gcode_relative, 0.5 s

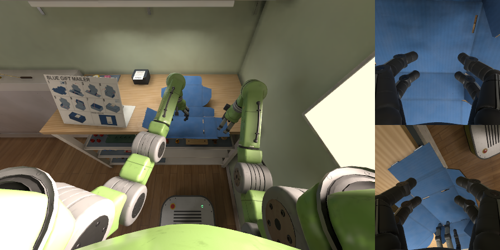R 496 -201 981, 10 17 -98, -88 48 -1, 64, tips 18 -42 147, 18 38 147, -18 38 146, -18 -38 147. L 589 54 928, 0 0 -100, 2 100 0, 64, tips 18 41 147, 18 -40 147, -18 -40 147, -18 40 146. Base. Head 0 55. Camera 105 -1 1536, 57 0 -82, 0 -100 0

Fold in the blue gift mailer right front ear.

T1 G91 G1 X-22.0 Y-16.0 Z-44.6 A10.9 B-4.9 C21.1 S64.5
T2 G91 G1 X-0.2 Y0.2 Z-48.1 A0.0 B0.0 C0.0 S64.3
